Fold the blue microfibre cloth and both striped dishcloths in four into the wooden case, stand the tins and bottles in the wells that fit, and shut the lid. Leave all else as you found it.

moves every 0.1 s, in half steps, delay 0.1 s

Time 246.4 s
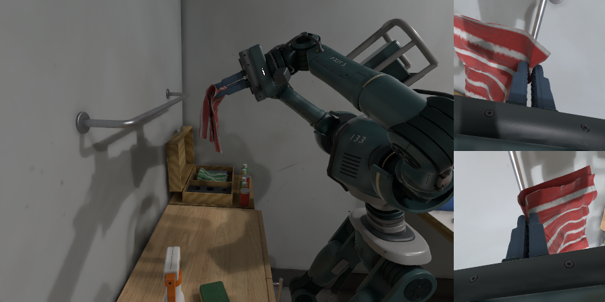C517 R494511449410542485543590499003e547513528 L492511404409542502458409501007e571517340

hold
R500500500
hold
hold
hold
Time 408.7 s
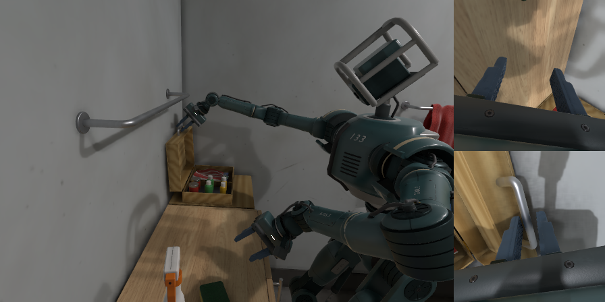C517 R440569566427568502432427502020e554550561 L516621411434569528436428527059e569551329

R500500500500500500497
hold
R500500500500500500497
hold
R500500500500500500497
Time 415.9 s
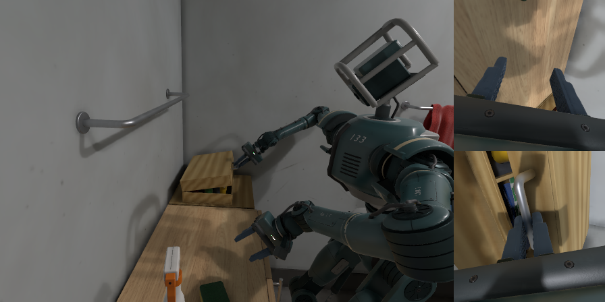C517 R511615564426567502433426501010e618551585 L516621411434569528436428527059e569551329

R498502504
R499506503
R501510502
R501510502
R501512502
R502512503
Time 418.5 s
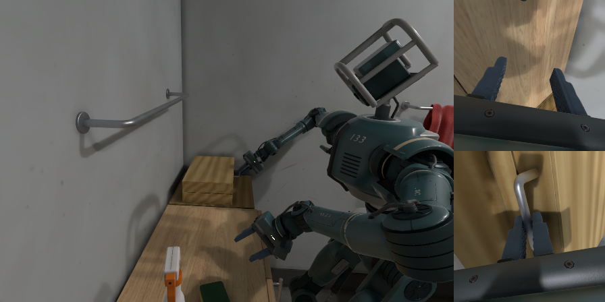C517 R513626564426567502433426501010e615553585 L516621411434569528436428527059e569552329

R499506503
R499506503
R499508503
R499510503
R499500503
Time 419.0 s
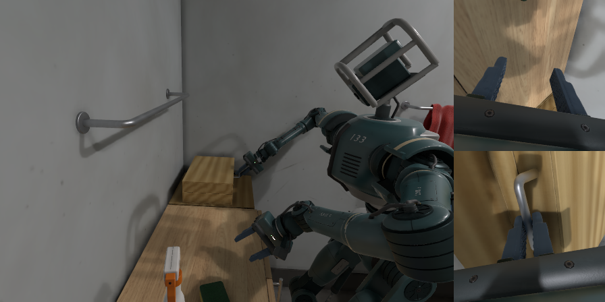C517 R513627564426567502433426500010e615553585 L516621411434569528436428527059e569551329

R501500502
hold
hold
hold
hold
R499500503500502500510
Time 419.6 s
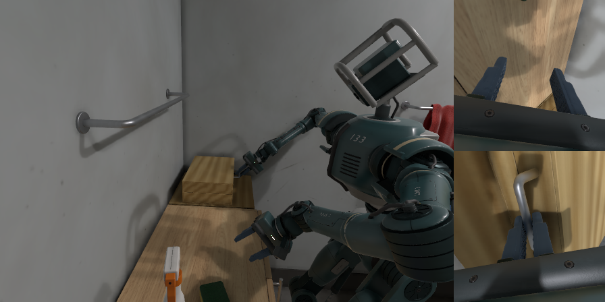C517 R513627564426567502433426501010e615553585 L516621411434569528436428527059e569552329

hold
hold
hold
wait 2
R504498500
R511492498
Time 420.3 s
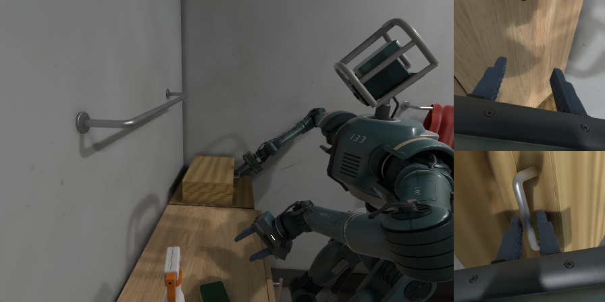C517 R514627564426567502433426501020e615553585 L516621411434569528436428527059e569552329

R518486499
R522482501
R522478499499500498505
R522474499500500496500
R521470500500500493512
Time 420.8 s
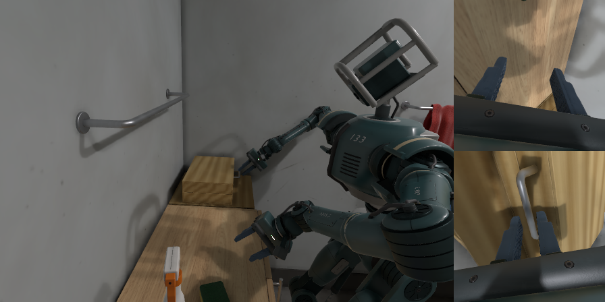C517 R519621564427569502432427502025e622549584 L516621411434569528436428527059e569552329

R521466500498500489500
R521462500499500487507
R520458498499500487500
R520456498499500487507
R517456497499500487500
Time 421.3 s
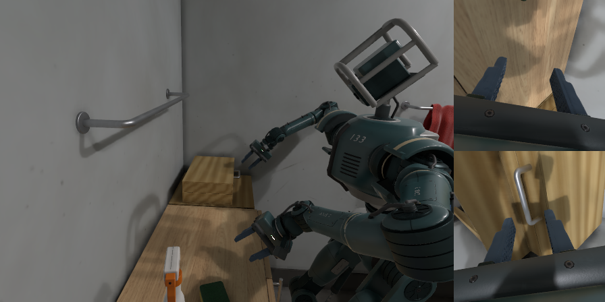C517 R525611564436576502424436502047e628543582 L516621411434569528436428527059e569552329

R517458497499500487508
R514458496499500487500
R513460495500500488506
R512462493498500489500
R509466492499500491505
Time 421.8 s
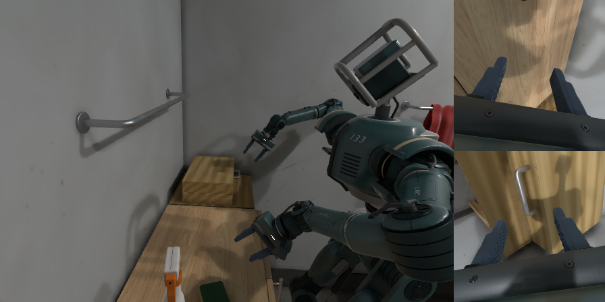C517 R529599562445584501417445503061e630541581 L516621411434569528436428527059e569552329

R506468494500500493500
R506472494500500493504
R504476495
R502484496500500496500
hold
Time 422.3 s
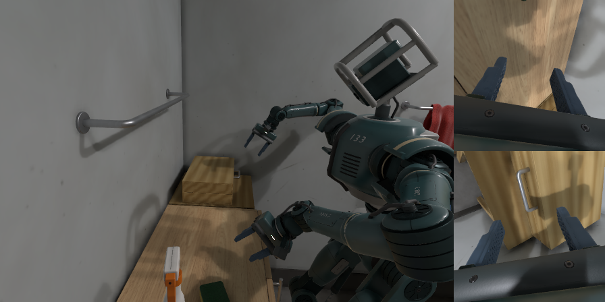C517 R531592561450587501413450503070e630541581 L516621411434569528436428527059e569552329

R500498500
hold
R500500500
hold
hold
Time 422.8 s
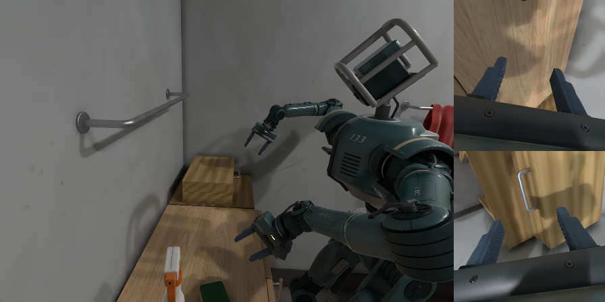C517 R530592561450587501413450503070e630541582 L516621411434569528436428527059e569552329

hold
hold
hold
hold
hold
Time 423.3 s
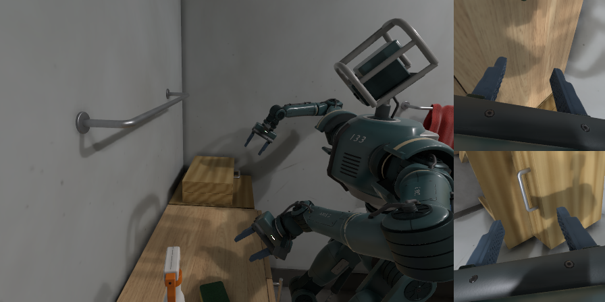C517 R530592561450587501413450503070e630541582 L516621411434569528436428527059e569552329

done
